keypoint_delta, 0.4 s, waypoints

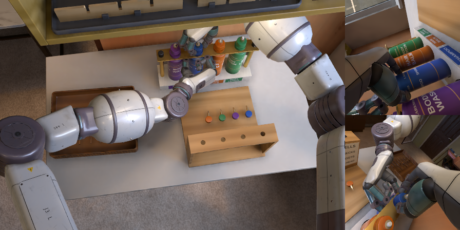R 85 972 589, 0 100 0, -90 0 -44, 24, tips 22 36 153, 30 80 154, 6 81 154. L 83 1030 584, -12 26 96, -99 0 -13, 27, tips 22 -26 153, 22 -91 154, 8 -55 79. Base. Camera 1195, 0 94 34, 100 0 0

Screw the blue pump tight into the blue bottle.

R500500500486500494514500507t503527492i499480494m501491497 L500501500515499502485499498t504463490i506536489m500500500 B500500500
